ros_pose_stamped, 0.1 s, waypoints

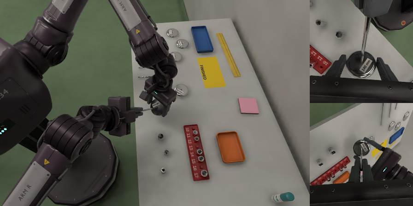R 404 260 1036, 12 71 -69, -45 66 60, 5. L 420 346 955, -2 -16 -99, -99 17 0, 69. Camera 632 39 1623, -30 41 -86, 82 58 -1
right_pose: {position: {x: 0.4044, y: 0.2595, z: 1.0356}, orientation: {x: -0.192, y: 0.900, z: 0.363, w: 0.144}}
right_gripper: {position: 0.0049}
left_pose: {position: {x: 0.4196, y: 0.3462, z: 0.9545}, orientation: {x: 0.642, y: -0.763, z: 0.052, w: 0.060}}
left_gripper: {position: 0.0692}

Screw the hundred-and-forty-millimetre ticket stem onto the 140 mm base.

right_pose: {position: {x: 0.4046, y: 0.2595, z: 1.0353}, orientation: {x: -0.193, y: 0.901, z: 0.361, w: 0.147}}
right_gripper: {position: 0.0159}
left_pose: {position: {x: 0.4199, y: 0.3465, z: 0.9553}, orientation: {x: 0.639, y: -0.765, z: 0.052, w: 0.060}}
left_gripper: {position: 0.0593}
